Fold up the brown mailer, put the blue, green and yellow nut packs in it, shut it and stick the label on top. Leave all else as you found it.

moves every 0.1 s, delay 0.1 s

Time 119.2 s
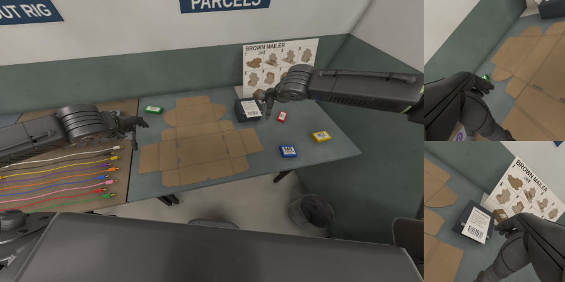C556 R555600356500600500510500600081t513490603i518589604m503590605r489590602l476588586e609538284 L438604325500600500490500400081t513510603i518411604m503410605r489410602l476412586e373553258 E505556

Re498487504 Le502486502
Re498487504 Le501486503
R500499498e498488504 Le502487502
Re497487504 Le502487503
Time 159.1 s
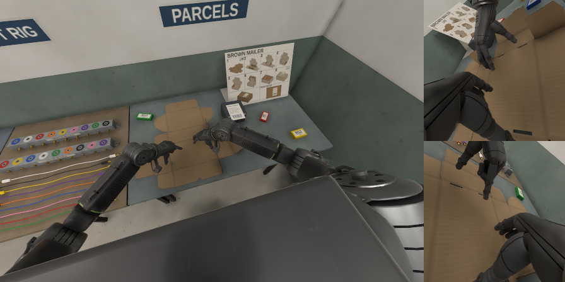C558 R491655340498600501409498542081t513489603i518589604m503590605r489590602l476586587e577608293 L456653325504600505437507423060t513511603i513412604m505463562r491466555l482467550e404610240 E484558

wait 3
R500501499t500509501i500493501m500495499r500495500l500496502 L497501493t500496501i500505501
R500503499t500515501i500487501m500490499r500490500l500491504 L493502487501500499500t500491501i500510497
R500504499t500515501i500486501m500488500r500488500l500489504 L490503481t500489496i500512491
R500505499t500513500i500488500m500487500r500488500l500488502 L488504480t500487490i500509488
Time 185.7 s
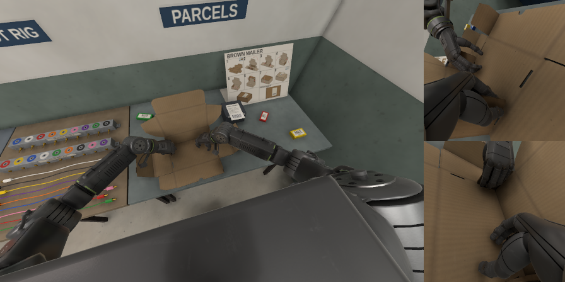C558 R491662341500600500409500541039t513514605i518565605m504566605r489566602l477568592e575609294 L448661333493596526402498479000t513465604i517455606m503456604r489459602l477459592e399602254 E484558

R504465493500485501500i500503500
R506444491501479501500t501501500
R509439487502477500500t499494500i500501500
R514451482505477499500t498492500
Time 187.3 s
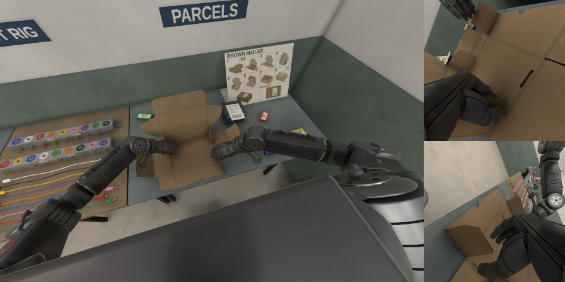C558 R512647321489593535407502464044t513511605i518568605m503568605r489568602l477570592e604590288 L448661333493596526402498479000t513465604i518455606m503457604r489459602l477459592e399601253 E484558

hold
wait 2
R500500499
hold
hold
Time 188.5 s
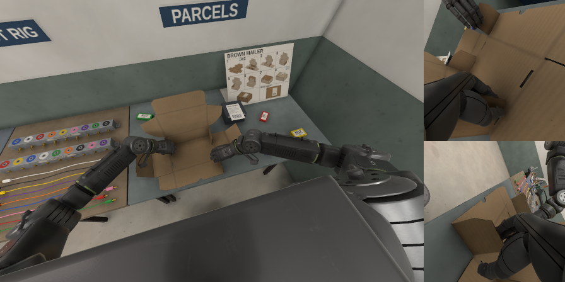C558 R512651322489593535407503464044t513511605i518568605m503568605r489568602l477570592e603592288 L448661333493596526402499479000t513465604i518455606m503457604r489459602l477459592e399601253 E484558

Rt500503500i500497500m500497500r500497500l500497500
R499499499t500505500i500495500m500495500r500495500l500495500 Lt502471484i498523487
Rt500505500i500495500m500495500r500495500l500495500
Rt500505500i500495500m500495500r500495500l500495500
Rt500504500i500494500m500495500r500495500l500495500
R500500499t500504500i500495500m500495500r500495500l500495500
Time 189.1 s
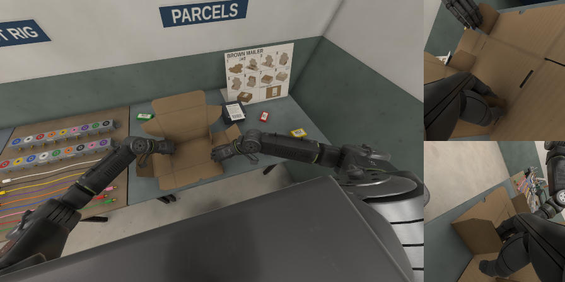C558 R512651322489593535407503464032t513517605i518562605m504561605r489562602l477563592e603592288 L448661333493596526402499479000t513465604i517455605m503457604r489459602l477459592e399601253 E484558

Rt500504500i500494500m500495500r500495500l500495500
Rt500505500i500494500m500495500r500495500l500495500
Rt500505500i500494500m500495500r500495500l500495500
Rt500505500i500494500m500495500r500495500l500495500
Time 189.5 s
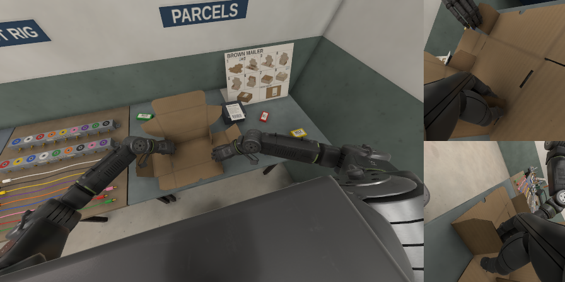C558 R512651322489593535407503464022t513521605i518555606m504556605r489556602l477558592e603592288 L448661333493596526402499479000t513465604i517455605m503457604r489459602l477459592e399601253 E484558

Rt499505500i500494500m500495500r500495500l500495500
Rt499505500i500494500m500495500r500495500l500495500
Rt500505500i500494500m500495500r500495500l500495500
Rt500506500i500493500m500495500r500495500l501495500
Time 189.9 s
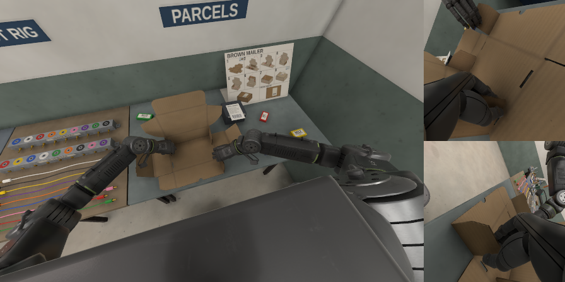C558 R512651322489593535407503464009t512527605i518548606m504550605r489550602l476551592e603592288 L448661333493596526402499479000t513465604i517455605m503457604r489459602l477459592e399601253 E484558

Rt500506500m500495500r500495500l501494500
Ri500497499m500495500r500495500
Rt501514495i499492497m500498498r500493500l500494500
Rt503526487i498486494m500496497
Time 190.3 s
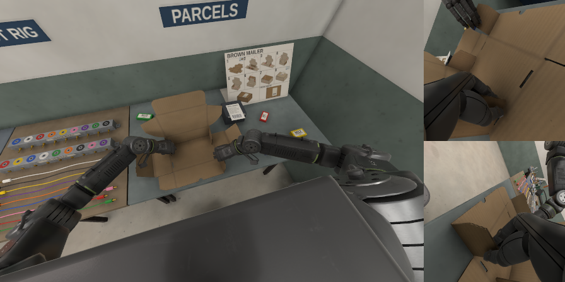C558 R512651322489593535407503464000t512531606i518543606m504544606r489544602l477545592e603592288 L448661333493596526402499479000t513465604i517455605m503457604r489459602l477459592e399601253 E484558

Rt505535479i498481490m500494495
Rt505533480
R500501499
R499503500t504530482i497478489m501493496
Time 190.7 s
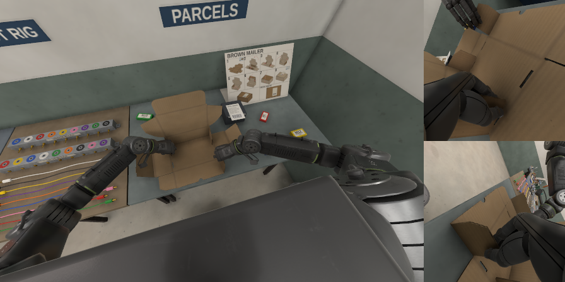C558 R512651322489593535407502464000t513534604i519544606m503544604r489539602l477541592e603592288 L448661333493596526402499479000t513465604i517455605m503457604r489459602l477459592e400601253 E484558

R498503504497500499500t504529483m502492496 Lt501472485
R497502509490500496500
R496501514483500494500
R495502517479500493500
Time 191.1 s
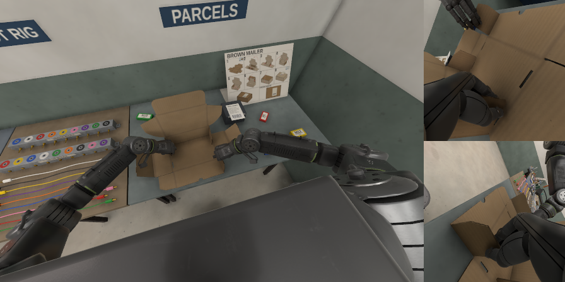C558 R511651323491595530407502464000t513535604i518544606m504544604r489539602l477540592e600593292 L448661333493596526402498479000t512465604i517455605m503457604r489459602l477459592e400602254 E484558

R494503520478500492500
R493504521478500493500
R493506522481500494500
R493509522485500495500
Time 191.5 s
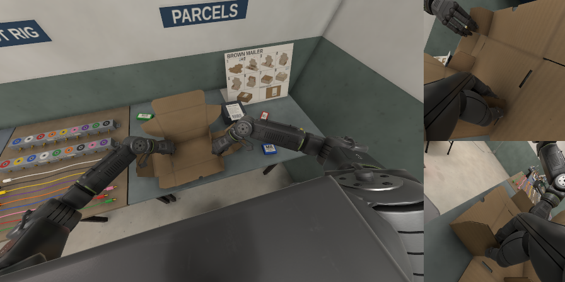C558 R510651328497600508407500463000t514535604i518544606m505544604r489539602l477540592e593594298 L448661333493596526402498479000t512466604i517455605m503457604r489460602l477459592e400602254 E484558

R494512521490500496500
R494516520
R495520517i498476487
R496522515t502527484r501498499 Lt502471484i498524486
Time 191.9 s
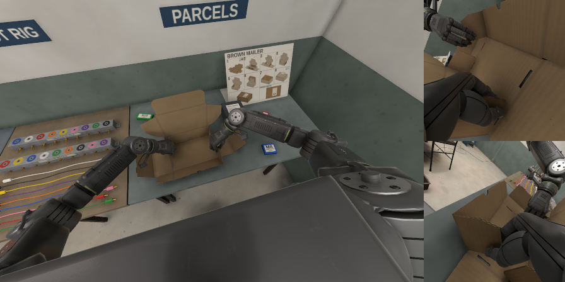C558 R508653334502600493407499463000t514536603i518545606m505545605r489540603l477540592e584596304 L448661333493596526402499479000t512466604i517455605m503457604r489460602l477459592e400601254 E484558

R497523511i498477488r501496498 L500504498503500501500
R498523507r503490495l500499499 L500504496509499503500
R499519504 L500504495514499505500e492502482
R500513501i498479489m499493497r503490494 L500504494518499506500i498523487e493503479
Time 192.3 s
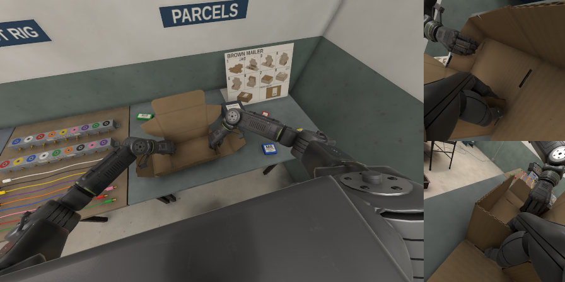C558 R506659338502600492407499463000t514534604i517544606m505544604r489542604l477540592e579598304 L448661333492595529402498478000t512466604i518455605m503457604r489459602l477459592e399602252 E484558

L499505493519499506500
L500505493520499507500
Rt502530483m500495497r500493495 L500504493516499506500
hold
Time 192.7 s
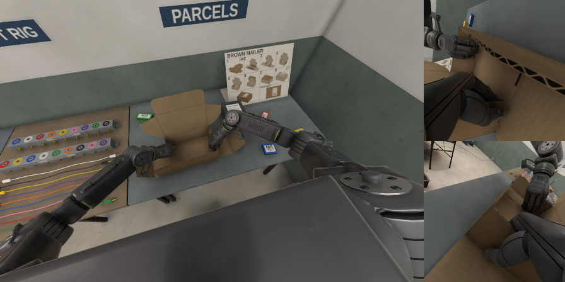C558 R506661338502600493407499463000t514534604i518543606m503543604r491541603l477539591e578599304 L448661332485586549403497476000t512466604i517456605m503456605r489458602l477459592e397603244 E484558

hold
hold
hold
R500503499497500500500
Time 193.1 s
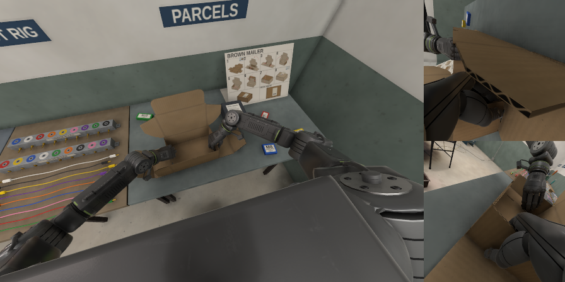C558 R506661338502600493407499463000t514534604i518543606m503543604r489541602l477539591e578599304 L448661331483581556403496475000t511466604i517456605m503456605r489459602l477459592e397604241 E484558

R500503500493500501500
R500502500489500501500
R500502500488499501500e484499508
R500502500487499501500e484495511 Lt504471484r502506497l500501499
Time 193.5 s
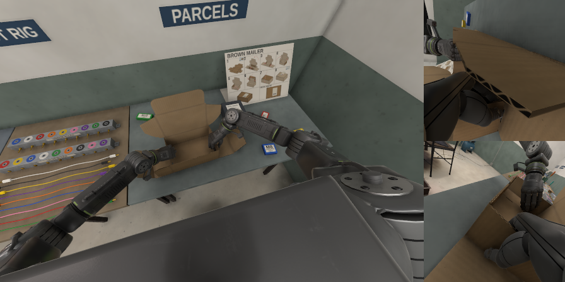C558 R506661338501598482407494463000t514534604i518543606m503543604r490540602l477539591e574599306 L448661331483581556403496475000t511466604i517456605m503457605r489459602l477459592e397604241 E484558

R500502500488500501500
R500502500491500500500e489494508
Rt501530483m501496498r501495497
R499503499497500499500
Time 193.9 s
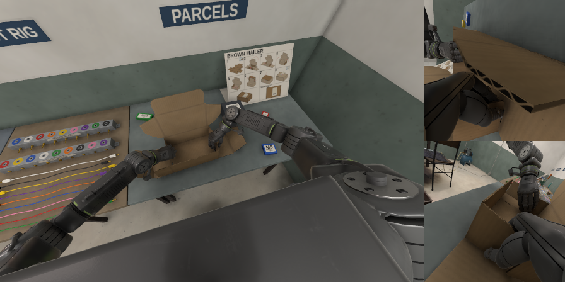C558 R506661339500596473407490464000t514533604i518543606m503542604r490540601l477539591e572597308 L448661331483581556403496475000t512466604i517456605m503457605r490459602l477459591e397604241 E484558

hold
hold
Lt502484494i499512495m501503499r500503499
Lt500499500i500500501m500499500r500499500
Lt500501500i500499500l500499500
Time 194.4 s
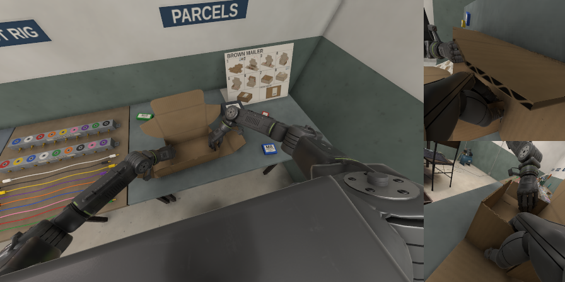C558 R506661339500596474407490464000t514534604i518543606m504543604r489540601l477539591e572597309 L448661331483581556403496475000t511468605i516456605m503456605r489459603l477460591e397604241 E484558

Lt500501500i501498500m499498500r500498500l500498500
Lt500501499i501494500m500497500r500497500l500497500
L499503499500500500500t500501499i501495499m500497500r500497500l500496500
L499503499t501506499i501487499m500491500r500487500l499488501
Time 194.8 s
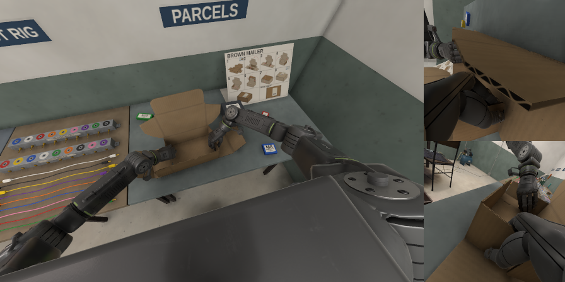C558 R506661339500596474407490464000t514534604i518543606m504543604r489540601l477539591e571597309 L448661331482581556403496475003t511471605i517457606m503454605r490456602l477457591e397604241 E484558

Lt501513499i501480498m500487500r500484500l499485501
Lt501517500i501477497m500484500r500483500l500479500
Lt501517501i501467497m500482501r500484500l500482501
Lt500515500i501467496m500483500r500483500l499482499
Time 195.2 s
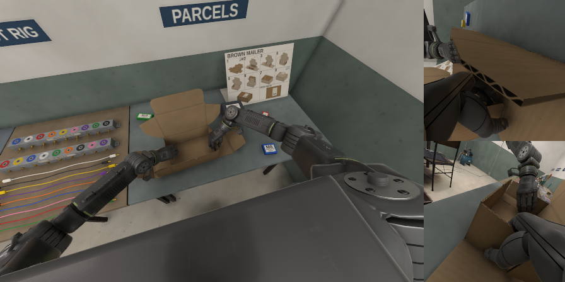C558 R506661339500596474407490464000t514534604i518543606m504543604r489541601l477539591e572596309 L448661331483581556403496475039t512487604i517435602m503436605r489436603l476434593e397604241 E484558

Rt500530483i498479489m500497499r501495498 Lt500510500i501474497l501489499
Li501485499
Li501495501l501498499
Li501500502
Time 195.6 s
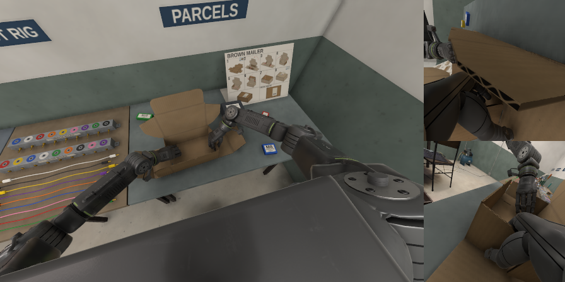C558 R506661339500596473407490464000t513534604i517544606m503543604r489541601l477539591e572596309 L448662331483581556403496475067t512497604i518409600m503425605r489424603l477424591e397604241 E484558

Li501505503
Li501508504
Li501511504
L501494495500499499500i501513504
Rt500529484i498478488 L503481487498497495500i501514503
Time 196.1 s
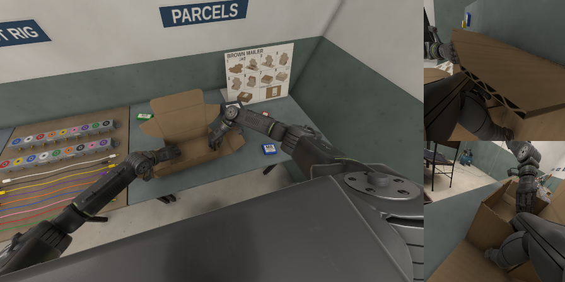C558 R506661339500596473407490464000t513534604i517544606m503543604r489541601l477539591e571597309 L448661331483581556403497476066t512497604i517413603m503425605r489424603l477425592e397604241 E484558

L506468478497495491500i501512502
L508460473497494488500i500504500
L508458471497493487500i499500499l500497499
L508457472497493487500
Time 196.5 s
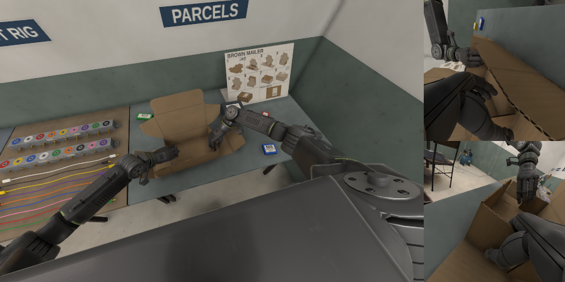C558 R506661339500596473407490464000t513534604i518544606m503543604r489541601l477539591e572596309 L451650322490585552405508469059t512497604i518426605m503425605r489424603l477425592e393602233 E484558

R501503498 L507463474496493486500i500498500
L503473478495492483500
L500483481495491480500
L498489482495490479500
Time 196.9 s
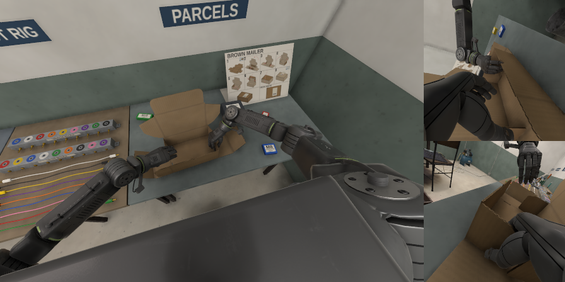C558 R506661339500596473407490464000t513534604i518544606m503543604r489541601l477539591e572596309 L452640315499588548410520461060t512497604i518424605m503425605r489424603l477423591e390599227 E484558

L497491483494489479500
L496492483494489479500
L496493483494489478500
L496495483495489478500
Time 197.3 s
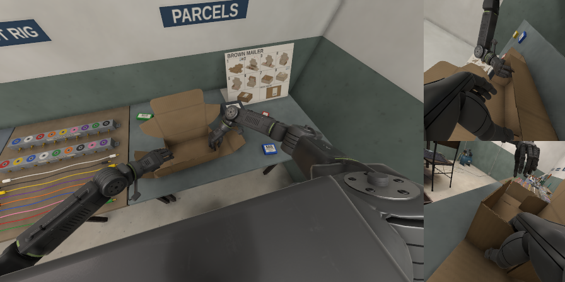C558 R506661339500596473407490464000t513534604i518544606m503543604r489541601l477539591e572596309 L452637309515589543423538449060t512497604i518424605m503425605r489424603l477423591e387595220 E484558

L496505486495491482500
L498522490497494487500
L499529495498497493500
L499522498
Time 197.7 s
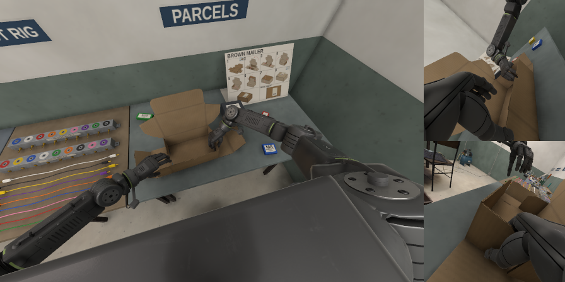C558 R506661339500596473407490464000t513534604i518544606m503543604r489541601l477539591e572596309 L451640305530587540437549440060t512497604i518424605m503425605r489424603l477423591e384590216 E484558

hold
hold
hold
hold
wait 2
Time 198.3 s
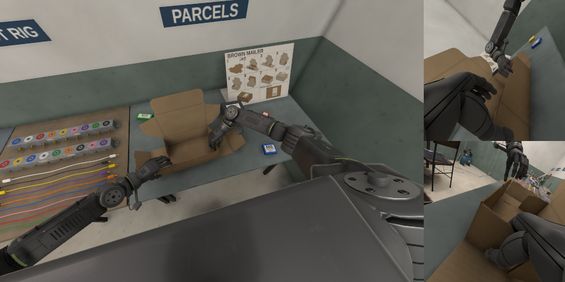C558 R506661339500596473407490464000t513534604i518544606m503543604r489541601l477539591e572596309 L451644305530586540439550439060t512497604i518424605m503425605r489424603l477423591e383588219 E484558

hold
L502499500
hold
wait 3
L497502507e502504504
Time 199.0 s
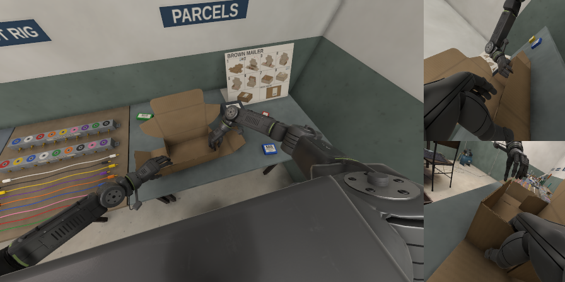C558 R506661339500596473407490464000t513534604i518544606m503543604r489541601l477539591e572596309 L451644305530586540438550439060t512497604i518424605m503425605r489424603l477423591e383589218 E484558

L493505516499501500500
L492505523498505500500
L494502527498510500500
L499500528497513499500
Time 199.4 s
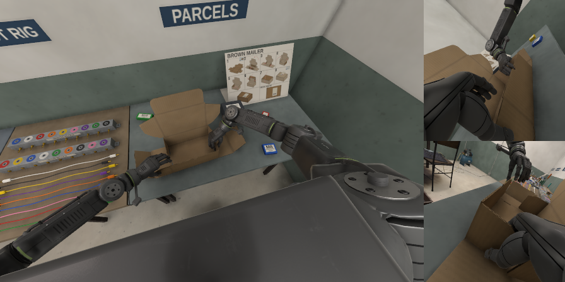C558 R506661339500596473407490464000t513534604i518544606m503543604r489541601l477539591e572596309 L449645309531587538437549439060t512497604i518424605m503425605r489424603l477423591e384591220 E484558

Rt499529484i497477487 L504499528497514499500
L511500527497514499500t499498500
L517500525497514499500
L522500521497514499500
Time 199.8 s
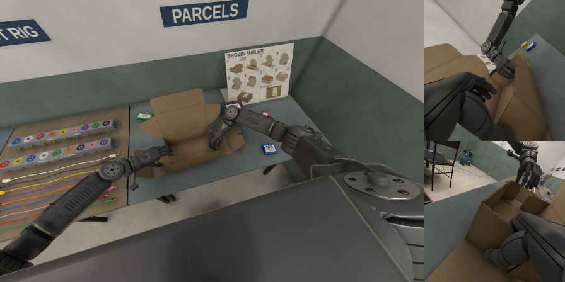C558 R506661339500596473407490464000t513534604i518544606m503543604r489540601l477539591e572596309 L451645319538588529428548449061t513498604i518424605m503425605r489424603l477423591e390599232 E484558

L524499517497513499500
L519499511498509500500t499497500
L511499505499505500500t499497501
Lt499497501
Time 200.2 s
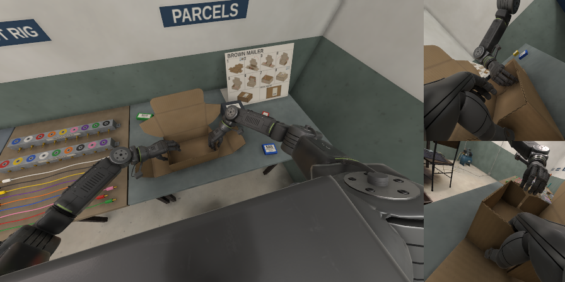C558 R506661339500596473407490464000t513534604i518544606m503543604r489540601l477539591e572596309 L458645324542588520422547458061t513498604i518424605m503425605r489424603l477423591e394602240 E484558

hold
Lt499497500
L501500500
hold
Lt500498500
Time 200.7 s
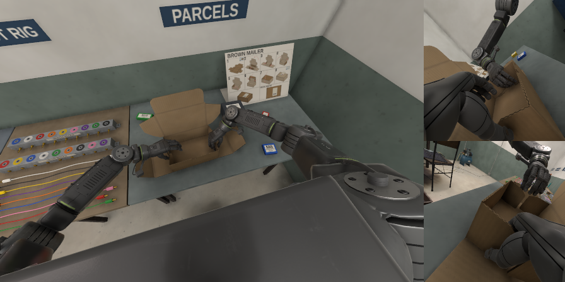C558 R506661339500596473407490464000t513534604i518544606m503543604r489540601l477539591e572596309 L458645324542588520422547459060t512497605i518424605m503425605r489424603l477423591e395602241 E484558

L501501500
hold
Lt501498500
hold
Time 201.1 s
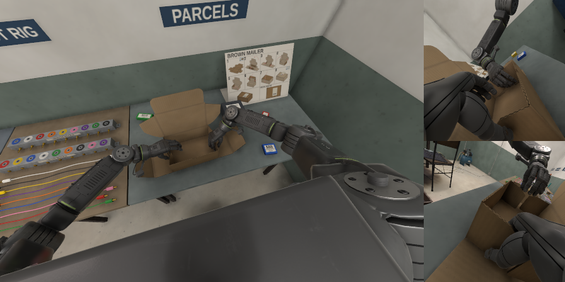C558 R506661339500596473407490464000t513534604i518544606m503543604r489540601l477539591e572596309 L458646324542588520422547459059t512496605i518424605m503425605r489424603l477423591e395602241 E484558

Lt501499500
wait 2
L510499502499505500500
L520499502498511499500t501500500e509502521
L528499500497514499500
L529499495497514498500
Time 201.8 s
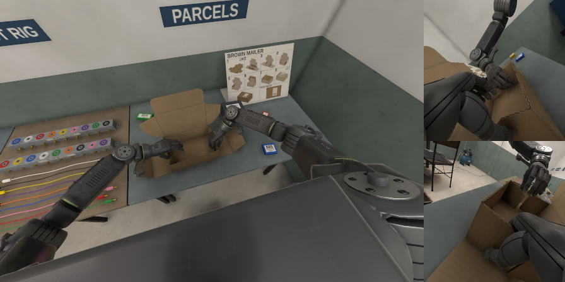C558 R506661339500596473407490464000t513534604i518544606m503543604r489540601l477539591e572596309 L461645324543588517420547462060t513497604i518424605m503425605r489424603l477423591e396602243 E484558

L527499490497513498500
Ri497476486r501496498 L522500486497512498500
L518499485498510499500
L514499485498508499500
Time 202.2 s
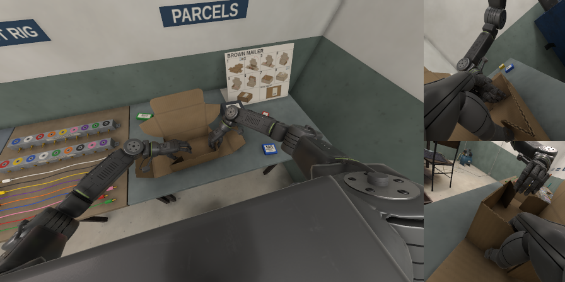C558 R506661339500596473407490464000t513534604i518544606m503543604r489540601l477539591e572596309 L470645321547588507416547473060t513497604i518424605m503425605r489424603l477423591e399603249 E484558

L509499489499505499500
hold
Lt501498500
hold
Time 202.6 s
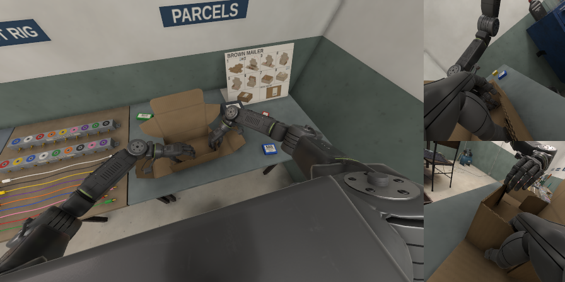C558 R506661339500596473407490464000t513534604i518543606m503543604r489540601l477539591e572596309 L473645317548587502415548479060t512497604i518424605m503425605r489424603l477423591e400604249 E484558

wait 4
L500499499
hold
hold
hold
L493498506501494504500t500493500i500506500m500506500r500505500l500505501
L486495511502489507500t500488500i500511500m500511500r500510500l500511501
L478488514502488508500t500488500i500512500m500512500r500511500l500512500
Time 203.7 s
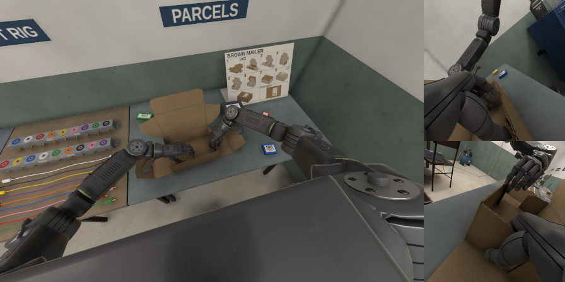C558 R506661339500596473407490464000t513534604i518543606m503543604r489540601l477539591e572596309 L472645318547588504414546477053t512493604i518428605m503428605r489427603l477426592e400604249 E484558

L473483512502491506500t501496500i500502500m500501500r500506500l499505499
L467481508501494505500t502485498i499507499m501503500r500505500l499502499
L461482502500497504500t503473492i499513497m501507498
Rt498529484i497476486m500498499 L453489496500497504500t503467488i499519496m500511498e479480486
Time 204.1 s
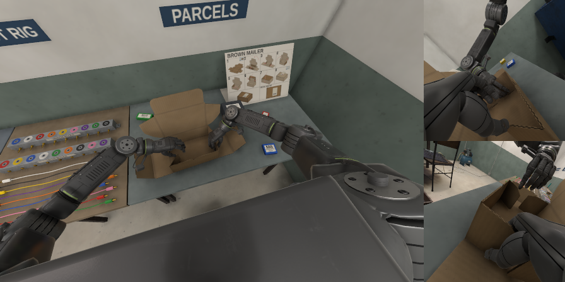C558 R506661339500596473407490464000t513534604i518543606m503543604r489540601l477539591e572596309 L462640322539591510414540468030t513479604i517438605m503435605r489436603l477435592e394599247 E484558

L446495490499498505500t499509502i500498501m500501501
L442500487499497506500t498521506
L441502485498497507500
L441502486498497507500
